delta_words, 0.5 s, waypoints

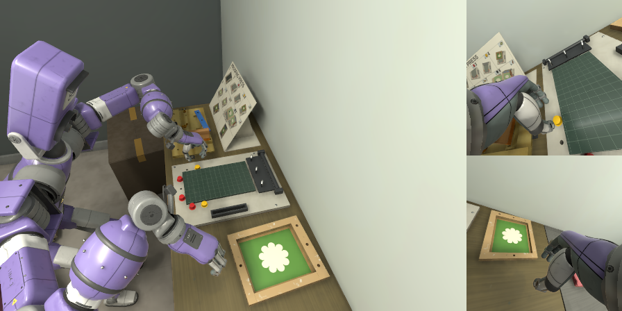R -72 633 262, 0 100 0, 95 0 -30, 47, tips 15 16 124, 21 78 125, 4 78 126, -12 79 122. L -156 732 723, 0 100 0, -88 0 -47, 38, tips 15 -20 124, 24 -73 126, 6 -73 126, -10 -40 66. Base. Camera 822, 0 71 71, 100 0 0

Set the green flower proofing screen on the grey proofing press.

R right 0 open 1t500500500i500500500m500500500r500499500 L up 12 tipaway 0 close 1t500500500i500500499m500500499r500500500 B501499501
